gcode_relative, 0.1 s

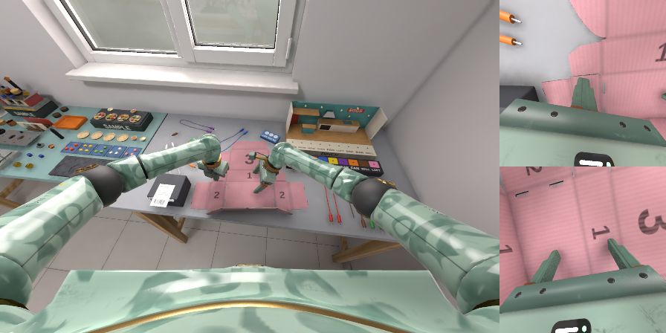R 486 -27 18, -1 43 -90, 100 2 0, 90. L 489 145 39, 5 5 -100, -34 -94 -6, 0. Base. Head 0 54. Camera 110 0 652, 58 0 -81, 0 -100 0

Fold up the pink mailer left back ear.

T1 G91 G1 X0.0 Y0.0 Z0.0 A0.0 B0.0 C0.0 S90.0
T2 G91 G1 X4.3 Y7.1 Z-1.5 A0.0 B0.1 C3.6 S0.0
